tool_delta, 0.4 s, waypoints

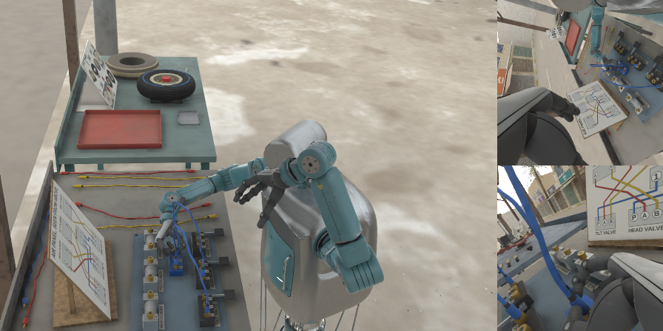R -159 1252 1571, 64 41 -65, -73 9 -67, 2, tips 19 33 107, 27 55 106, 6 45 62. L 55 761 1133, -52 81 -28, 39 -6 -92, 96, tips 15 12 123, 21 -106 124, 4 -106 125. Base. Camera 2153, 3 49 87, 100 -7 0

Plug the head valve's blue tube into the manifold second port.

R501502500500501500498t502519490i495486490m500500501 L499500501500501500500 B500501500
